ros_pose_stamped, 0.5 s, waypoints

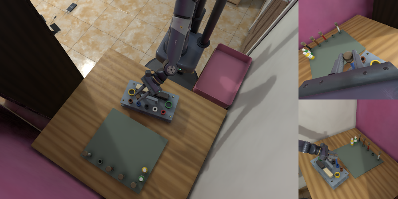R 530 -29 200, 75 -42 -51, -49 -87 0, 26. Base. Camera 824 168 1116, -31 -14 -94, -44 90 1
pose: {position: {x: 0.5302, y: -0.0291, z: 0.2003}, orientation: {x: 0.842, y: -0.218, z: 0.478, w: 0.125}}
gripper: {position: 0.0264}
base: {forward: 0.0000, left: 0.0000, turn_left: 0.000}

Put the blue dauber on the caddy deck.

pose: {position: {x: 0.5309, y: -0.0321, z: 0.1883}, orientation: {x: 0.840, y: -0.217, z: 0.481, w: 0.127}}
gripper: {position: 0.0205}
base: {forward: -0.0001, left: -0.0001, turn_left: 0.000}
